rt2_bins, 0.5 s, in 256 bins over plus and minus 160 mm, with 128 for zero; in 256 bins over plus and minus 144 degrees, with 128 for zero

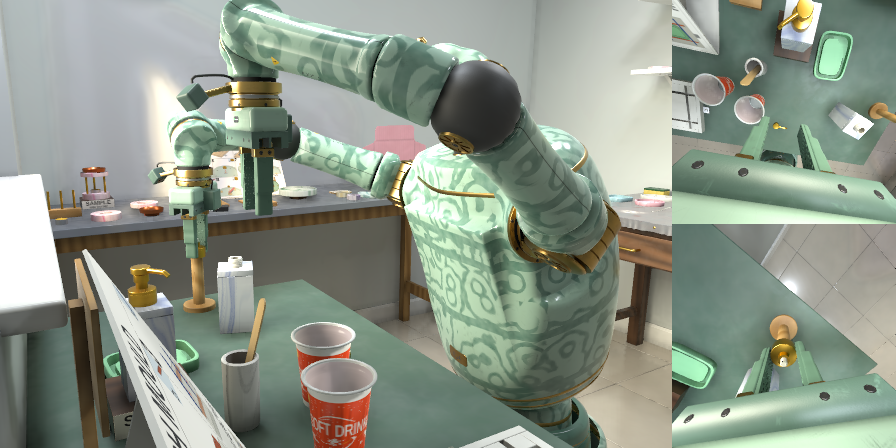R 624 -179 916, 1 -1 -100, -50 -87 1, 32. L 573 150 1052, 0 1 -100, 12 -99 -1, 40. Base. Camera 712 852 1171, -32 -92 -20, -94 33 0

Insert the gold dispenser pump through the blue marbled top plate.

0 129 128 187 128 128 128 205 107 86 92 128 114 124 55 128 128 128
